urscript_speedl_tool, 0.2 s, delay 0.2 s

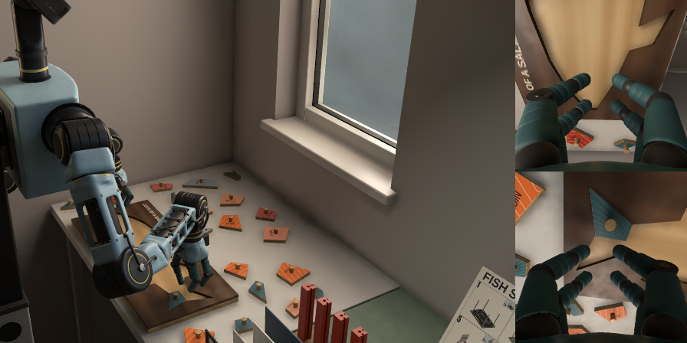R -139 983 1341, 0 100 0, -68 0 73, 25, tips 19 -20 131, 19 21 131, -19 19 131, -19 -19 131. L -405 968 1680, 0 100 0, -84 0 -55, 23, tips 19 20 131, 19 -20 131, -19 -20 131, -19 19 131. Base. Camera 1872, 1 44 90, 100 -3 0

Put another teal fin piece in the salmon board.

speedl(in_tool([-0.241, -0.053, 0.004, 0.01, -0.01, 1.14]), a=5) # right
rq_move(200) # right
set_thumb([0.000, 0.000, 0.000]) # right
set_index([0.000, 0.000, 0.000]) # right
set_middle([0.000, 0.000, 0.000]) # right
set_ring([0.000, 0.000, 0.000]) # right
speedl(in_tool([0.000, 0.000, 0.000, 0.00, 0.00, 0.00]), a=5) # left
rq_move(201) # left
set_thumb([0.000, 0.000, 0.000]) # left
set_index([0.000, 0.000, 0.000]) # left
set_middle([0.000, 0.000, 0.000]) # left
set_ring([0.000, 0.000, 0.000]) # left
set_base([0.000, 0.000, 0.00])
